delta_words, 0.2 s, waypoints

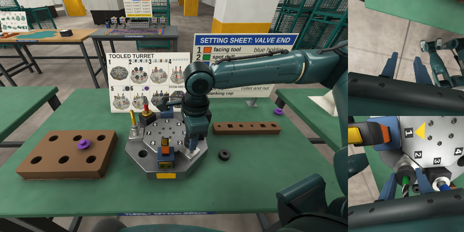R 52 359 308, -1 100 0, -16 0 99, 41. L -461 290 79, 0 100 0, 100 0 3, 36. Base. Head -22 40. Camera 505, 0 64 76, 100 0 0

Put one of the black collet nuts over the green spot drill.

R right 2 down 3 cw 29 close 39 L right 0 B500500500
